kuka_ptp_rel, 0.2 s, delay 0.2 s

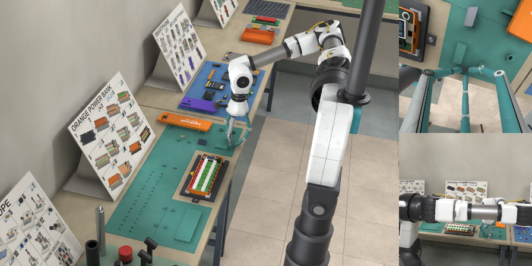R joints 60 87 -85 110 -100 67 -55, 351 -425 11, 0 0 -100, -19 -98 0, 15, tips 0 -16 199, 12 8 199, -10 6 198. Torso joints 405. Base. Camera 65 1356 1227, 20 -81 -55, -96 -27 6

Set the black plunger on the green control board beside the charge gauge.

GRIP(21.7)
SET_thumb({thumb_x 0.0, thumb_y -1.8, thumb_z 0.2})
SET_index({index_x 2.9, index_y 2.1, index_z 0.1})
SET_middle({middle_x -2.6, middle_y 1.4, middle_z 0.2})
